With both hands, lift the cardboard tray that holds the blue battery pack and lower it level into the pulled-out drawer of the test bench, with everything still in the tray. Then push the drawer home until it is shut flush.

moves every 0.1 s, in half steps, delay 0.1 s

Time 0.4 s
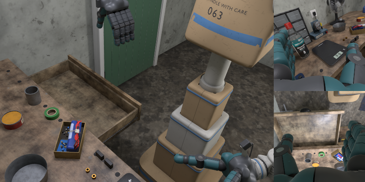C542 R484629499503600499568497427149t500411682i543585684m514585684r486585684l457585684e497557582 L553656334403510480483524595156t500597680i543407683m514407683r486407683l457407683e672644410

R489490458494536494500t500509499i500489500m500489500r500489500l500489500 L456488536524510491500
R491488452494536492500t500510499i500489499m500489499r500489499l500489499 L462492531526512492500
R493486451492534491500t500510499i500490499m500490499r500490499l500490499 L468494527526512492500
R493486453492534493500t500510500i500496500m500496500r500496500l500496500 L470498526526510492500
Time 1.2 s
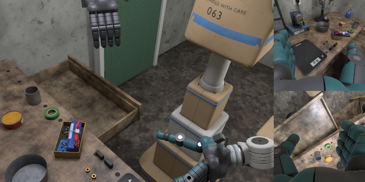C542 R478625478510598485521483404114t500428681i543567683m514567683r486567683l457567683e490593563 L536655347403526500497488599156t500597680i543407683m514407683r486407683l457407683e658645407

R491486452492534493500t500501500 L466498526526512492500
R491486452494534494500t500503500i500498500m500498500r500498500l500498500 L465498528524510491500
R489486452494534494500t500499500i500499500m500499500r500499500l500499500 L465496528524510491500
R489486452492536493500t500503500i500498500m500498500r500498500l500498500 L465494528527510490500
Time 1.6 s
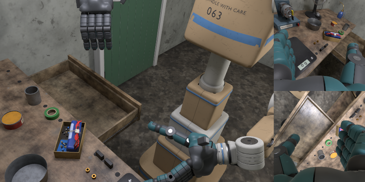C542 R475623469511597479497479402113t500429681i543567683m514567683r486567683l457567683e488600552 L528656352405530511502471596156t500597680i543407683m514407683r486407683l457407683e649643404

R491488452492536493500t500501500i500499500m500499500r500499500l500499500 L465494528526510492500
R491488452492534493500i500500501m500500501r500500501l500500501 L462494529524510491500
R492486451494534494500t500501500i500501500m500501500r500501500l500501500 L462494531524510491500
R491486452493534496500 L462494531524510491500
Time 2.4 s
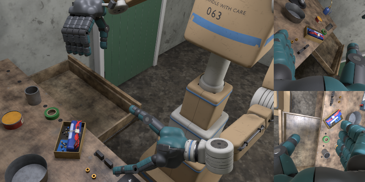C542 R469619447507593464445474421111t500430680i543567684m514567684r486567684l457567684e488607532 L510655365413532538509435576156t500597680i543407683m514407683r486407683l457407683e628636398

R492486451494534494500 L465496528524510491500
R492486451494534494500 L470496526522508493500
R492484451493536496500 L475496523517508493500
R492484449493536496500 L481496519513506494500
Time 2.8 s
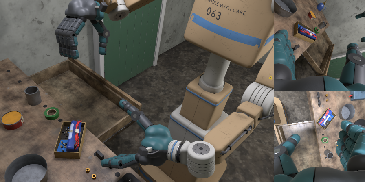C542 R466617434501591459422475442111t500430680i543567684m514567684r486567684l457567684e489610521 L501656371419528551510421560156t500597680i543407683m514407683r486407683l457407683e617630395

R492484449494534494500 L489494513510504495500
R494486449494534494500 L497496508
R494486449494534494500
R492484449494536494500
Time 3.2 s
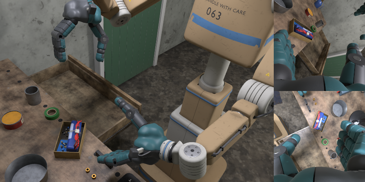C542 R463614423494590456409478466111t500430680i543567684m514567684r486567684l457567684e491611509 L498656373421527554509417555156t500597680i543407683m514407683r486407683l457407683e612625394

R492484449493534496500
R493486451495532496500
R495486458495528496500
R495488465495524496500
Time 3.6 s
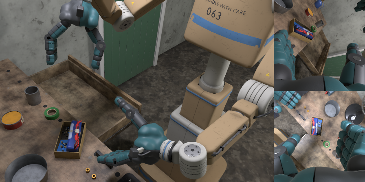C542 R460612412488588455402482491111t500430680i543567684m514567684r486567684l457567684e494610497 L498656373421528554509417555156t500597680i543407683m514407683r486407683l457407683e612626394

R497490472497520497500
R500490477496516499500
R501490484498512499500
R503494492
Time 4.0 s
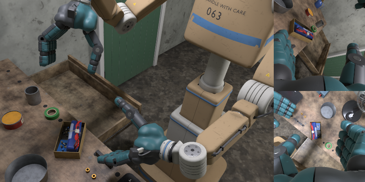C542 R459610405484588455401485506111t500430680i543567684m514567684r486567684l457567684e496609490 L498656373421528554509417555156t500597680i543407683m514407683r486407683l457407683e612626394

hold
hold
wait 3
R506494502 L508494503
R506492502 L509492503
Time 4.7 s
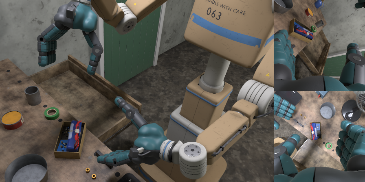C542 R459610405483588455401485507111t500430680i543567684m514567684r486567684l457567684e497609489 L498656373421528554509417555156t500597680i543407683m514407683r486407683l457407683e612626394

hold
L505494504
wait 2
Lt500505497i500496498m500496498r500496498l500496498
hold
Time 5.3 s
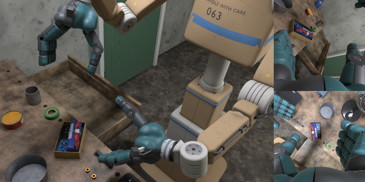C542 R459610405483588455401485507111t500430680i543567684m514567684r486567684l457567684e497609489 L499655374421528554509417555156t500597680i543407683m514407683r486407683l457407683e613626394

Lt500505497
Lt500505497i500496498m500496498r500496498l500496498
Lt500505497i500496498m500496498r500496498l500496498
Lt500505497
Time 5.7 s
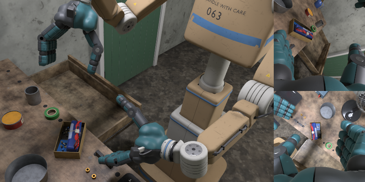C542 R459610405483588455401485507111t500430680i543567684m514567684r486567684l457567684e497609489 L499655374421528554509417555156t500602677i543402681m514402681r486402681l457402681e613626394

Lt500505497i500496498m500496498r500496498l500496498
Lt500505497i500496498m500496498r500496498l500496498
Lt500505497
Lt500505497i500496498m500496498r500496498l500496498
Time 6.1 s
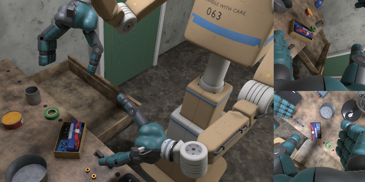C542 R459610405483588455401485507111t500430680i543567684m514567684r486567684l457567684e497609489 L499655374421528554509417555156t500607674i543398679m514398679r486398679l457398679e613626394

Lt500505497i500496498m500496498r500496498l500496498
Lt500504497
Lt500504497i500496498m500496498r500496498l500496498
R504498501 L506494502t500504498i500496498m500496498r500496498l500496498
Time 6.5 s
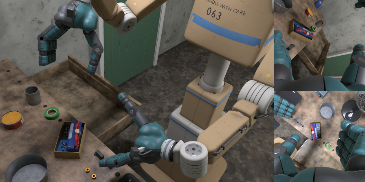C542 R459610405483588455401485507111t500430680i543567684m514567684r486567684l457567684e497609489 L499655374421528554509417555156t500611672i543394677m514394677r486394677l457394677e613626394

R504502501 Lt500501499
R504506501e502508494 Lt500501500i500496498m500496498r500496498l500496498e490498492
R504508501e501512492 Lt500502499i500496498m500496498r500496498l500496498e490506492
R504512501e501514492 Lt500502499e492508491
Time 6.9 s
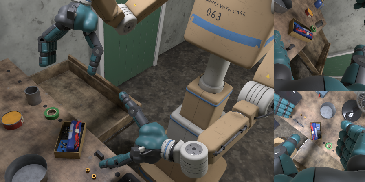C542 R459611405483588455401485507111t500430680i543567684m514567684r486567684l457567684e497610489 L499655374421528554509417555156t500614670i543389675m514389675r486389675l457389675e613627394

R504514501e501516492 Lt500504497i500497498m500497498r500497498l500497498e491506490
R504520501e502520494 L504494501t500505497i500497498m500497498r500497498l500497498e491510490
R504522501e503524492 Li500497498m500497498r500497498l500497498e492514491
R504526501e503526492 Li500497498m500497498r500497498l500497498e492518491
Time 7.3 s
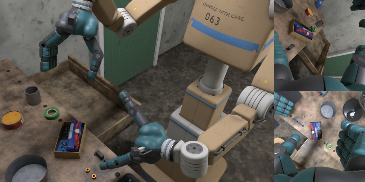C542 R459616405483588455401485507111t500430680i543567684m514567684r486567684l457567684e497614489 L499655374421528554509417555156t500617667i543386673m514386673r486386673l457386673e614632394

R504528501e503530492 Li500497498m500497498r500497498l500497498e493520489
R504530499e501532492 Li500497498m500497498r500497498l500497498e493522489
R504532499e501534492 L504494501i500497498m500497498r500497498l500497498e491524489
R504536501e500536494 Li500497498m500497498r500497498l500497498e491524489
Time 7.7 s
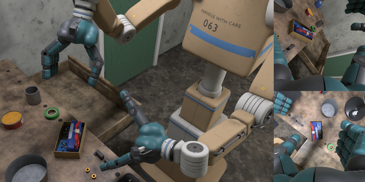C542 R459623405483588455401485507111t500430680i543567684m514567684r486567684l457567684e497621489 L499655374421528554509417555156t500619666i543382671m514382671r486382671l457382671e614639393

R504538501e502538494 Li500497498m500497498r500497498l500497498e492526487
R502538501e500540494 Li500497498m500497498r500497498l500497498e492526487
R504540501e500542494 Li500497498m500497498r500497498l500497498e490528486
R504540501e500542494 Li500499499m500499499r500499499l500499499e490528486
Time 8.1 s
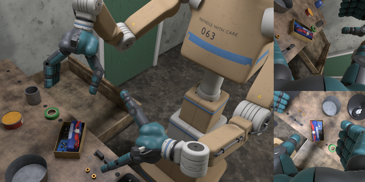C542 R459633405483588455401485507111t500430680i543567684m514567684r486567684l457567684e496630489 L499655374421528554508417555156t500619666i543379668m514379668r486379668l457379668e614647392

R504540501e500542494 Li500499499m500499499r500499499l500499499e490526486
R502540501e502542494 Li500499499m500499499r500499499l500499499e491524484
R502542501e502542494 Le491524484
R504542501e502542494 Li500498499m500498499r500498499l500498499e491524484
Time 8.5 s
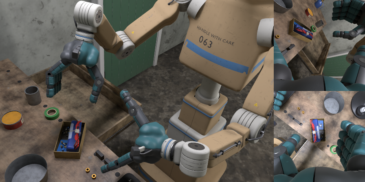C542 R459642405483588455401485507111t500430680i543567684m514567684r486567684l457567684e496640489 L499655374421528554509417555156t500619666i543377667m514377667r486377667l457377667e614655390

R504542501e502544494 L504496501e491524484
R504540501e500542494 L504496501i500499499m500499499r500499499l500499499e489524483
R502538501e500540494 Li500499499m500499499r500499499l500499499e489524483
R502536501e498540493 Le489522483
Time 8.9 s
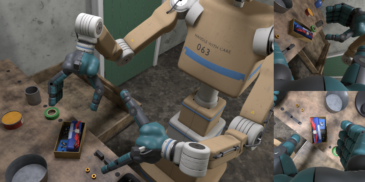C542 R459652405483588455401485507111t500430680i543567684m514567684r486567684l457567684e496650489 L499655374421528554509417555156t500619666i543375665m514375665r486375665l457375665e613663387

R504534501e498538493 Li500499499m500499499r500499499l500499499e489522483
R504532501e498538493 L504498499e489522483
R504530501e498534493 Li500499499m500499499r500499499l500499499e488518485
R504526501e500530494 Ll500499499e489514488
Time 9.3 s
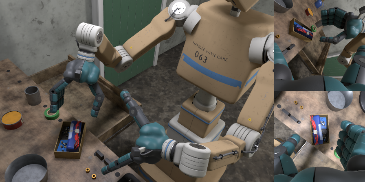C542 R459661405483588455401485507111t500430680i543567684m514567684r486567684l457567684e495659488 L499655374421528554509417555156t500619666i543375665m514375665r486375665l457375665e612669385

R502524501e500526494 Li500499499m500499499r500499499l500499499e489512490
R502522501e500524494 Li500499499m500499499r500499499l500499499e491510490
R504518501e500520494 L502498501l500499499e491508490
R504514501e500516494 Li500499499m500499499r500499499l500499499e490504492
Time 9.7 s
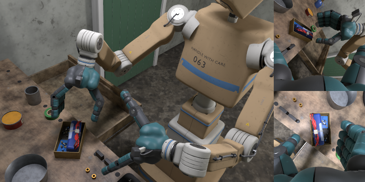C542 R459666405483588455401485507111t500430680i543567684m514567684r486567684l457567684e495666488 L499655374421527554509417555156t500619666i543374664m514374664r486374664l457374664e611673382

R504510501e502514494 Lm500499499l500499499
R504506501e502510494 Li500499499r500499499
R504504501 Li500499499m500499499r500499499l500499499
R502500501
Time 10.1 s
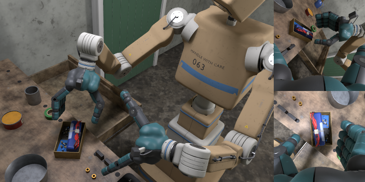C542 R459669405483588455401485507111t500430680i543567684m514567684r486567684l457567684e495669488 L499655374421527554509417555156t500619666i543373663m514373663r486373663l457373663e610675381

L504498501i500499499m500499499r500499499l500499499
Li500499499m500499499r500499499l500499499
hold
Li500499499m500499499r500499499l500499499
R502498501 L501498503i500499499m500499499r500499499l500499499
R492510493502500501500 L490496509505500498500
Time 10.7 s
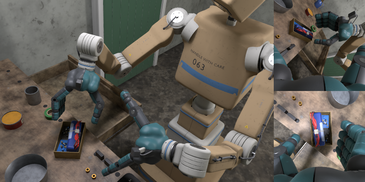C542 R459669405483588455401485507111t500430680i543567684m514567684r486567684l457567684e495669488 L499655374421527554509417555156t500619666i543371661m514371661r486371661l457371661e610675381

R480526485506500502500 L477494518512502496500i500499499m500499499r500499499l500499499
R474542478508500501500 L468496521515504494500t500499500
R477550475506500500500 L468498519515506493500
R485552476506500502500 L470498519517506493500t500499501
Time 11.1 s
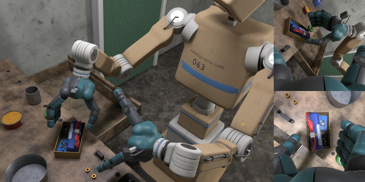C542 R454677401483590459401485506111t500430680i543567684m514567684r486567684l457567684e496669485 L493655377423525559507412547156t500619666i543370661m514370661r486370661l457370661e606673383

R493550478 L472498520516504495500t500499501
R498544480504500501500 L472498520516504495500
R501540484 L473502518516504495500
R503530484 L473502518516504495500t500499501
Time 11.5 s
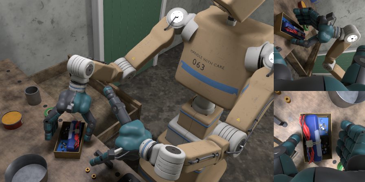C542 R452688396484591462401484505111t500430680i543567684m514567684r486567684l457567684e500671482 L486655381427520565505406535156t500618667i543370660m514370660r486370660l457370660e599669384

R503524491 L473504518515502494500
R504510495 L473504518515502494500
R504502499 L473506518515504494500t500501499
L476506515514504496500t500502498
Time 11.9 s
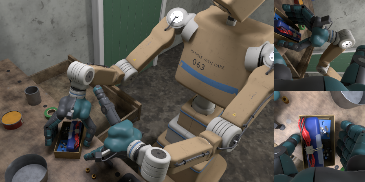C542 R452692394484591462401484505111t500431680i543567684m514567684r486567684l457567684e502672480 L479657385429515569502403523156t500617667i543370660m514370660r486370660l457370660e593664386

L483504513512502496500t500502499
L493500508t500499501
hold
R504500501501502503500 L506496502t500499500
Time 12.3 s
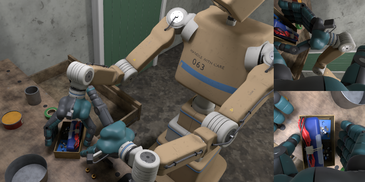C542 R452692394484591462401485505111t500431680i543567684m514567684r486567684l457567684e502672480 L475658386431511571500401516156t500619666i543370660m514370660r486370660l457370660e589659387

L506496502500500500500t500501499
hold
Lt500499501
Rt500502500i500498500m500498500r500498500l500498500
